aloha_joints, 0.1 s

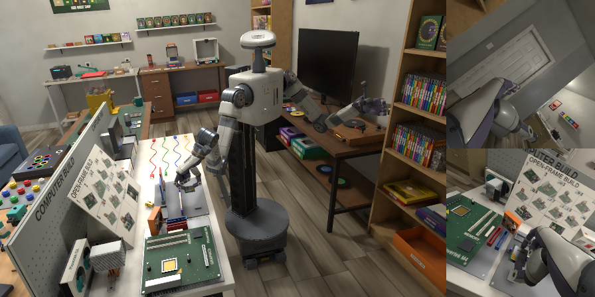R joints 3 27 57 119 -17 -115 58, 238 -668 116, 20 -12 -97, -53 -85 -1, 17, tips 16 24 107, 17 68 108, 6 45 63, -10 43 56, -22 41 51. L joints 36 16 -16 98 87 -35 43, 622 32 349, -2 -98 17, -98 -1 -19, 96, tips 15 12 123, 21 -106 124, 4 -106 125, -13 -107 122, -28 -104 102. Torso joints 681. Base. Camera 1047 -1182 740, -68 60 -43, 69 72 -8
[0.629, 0.283, -0.288, 1.719, 1.517, -0.618, 0.752, 1.00, 0.015, 0.012, 0.123, 0.021, -0.106, 0.124, 0.004, -0.106, 0.125, -0.013, -0.107, 0.122, -0.028, -0.104, 0.102, 0.051, 0.474, 0.999, 2.077, -0.300, -2.007, 1.008, 0.18, 0.016, 0.024, 0.107, 0.017, 0.068, 0.108, 0.006, 0.045, 0.063, -0.010, 0.043, 0.056, -0.022, 0.041, 0.051, 0.681, 0.000, 0.000, 0.000]

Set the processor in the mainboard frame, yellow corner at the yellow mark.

[0.629, 0.283, -0.287, 1.717, 1.520, -0.620, 0.749, 1.00, 0.015, 0.012, 0.123, 0.021, -0.106, 0.124, 0.004, -0.106, 0.125, -0.013, -0.107, 0.122, -0.028, -0.104, 0.102, 0.160, 0.594, 0.940, 1.902, -0.312, -1.980, 1.013, 0.02, 0.016, 0.030, 0.105, 0.018, 0.060, 0.105, 0.006, 0.045, 0.063, -0.010, 0.042, 0.056, -0.021, 0.041, 0.051, 0.681, 0.000, 0.000, 0.000]
